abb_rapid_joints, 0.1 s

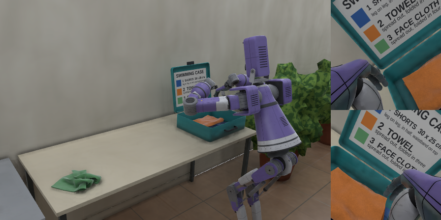R joints 103 41 -68 127 53 -100 75, 476 -87 232, 0 0 -100, 100 2 0, 62, tips 15 8 124, 21 85 126, 4 86 125, -13 86 122. L joints 99 53 -62 130 55 -96 69, 473 154 233, -1 0 -100, -100 -2 1, 62, tips 15 -8 124, 21 -85 125, 4 -86 125, -13 -86 121. Torso joints 427. Base. Camera -971 1628 922, 73 -59 -33, -62 -78 3
T_ROB_R: MoveAbsJ [103.3,40.6,-67.8,126.9,52.9,-99.5,74.7], vmax, fine, tool0;
T_ROB_R: g_MoveTo 62.4;
T_ROB_R: Set_thumb [14.9,8.1,124.4];
T_ROB_R: Set_index [21.0,85.4,125.7];
T_ROB_R: Set_middle [3.5,85.6,125.5];
T_ROB_R: Set_ring [-12.6,86.3,121.9];
T_ROB_L: MoveAbsJ [99.0,52.5,-61.9,130.0,55.3,-96.0,68.7], vmax, fine, tool0;
T_ROB_L: g_MoveTo 62.4;
T_ROB_L: Set_thumb [15.3,-7.9,124.4];
T_ROB_L: Set_index [21.3,-85.0,125.3];
T_ROB_L: Set_middle [3.8,-85.7,125.3];
T_ROB_L: Set_ring [-12.8,-85.6,121.5];
Set_torso [427.1];
Set_base [0.0,0.0,0.0];

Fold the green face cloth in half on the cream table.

T_ROB_R: MoveAbsJ [103.4,40.5,-67.8,127.0,52.9,-99.6,74.8], vmax, fine, tool0;
T_ROB_R: g_MoveTo 63.0;
T_ROB_R: Set_thumb [15.0,7.6,124.4];
T_ROB_R: Set_index [21.0,85.6,125.7];
T_ROB_R: Set_middle [3.6,85.8,125.5];
T_ROB_R: Set_ring [-12.6,86.5,121.9];
T_ROB_L: MoveAbsJ [99.0,52.6,-61.9,130.1,55.3,-96.0,68.7], vmax, fine, tool0;
T_ROB_L: g_MoveTo 62.8;
T_ROB_L: Set_thumb [15.5,-7.7,124.4];
T_ROB_L: Set_index [21.3,-84.4,125.3];
T_ROB_L: Set_middle [3.8,-85.9,125.3];
T_ROB_L: Set_ring [-12.8,-85.0,121.5];
Set_base [-0.6,17.4,0.0];
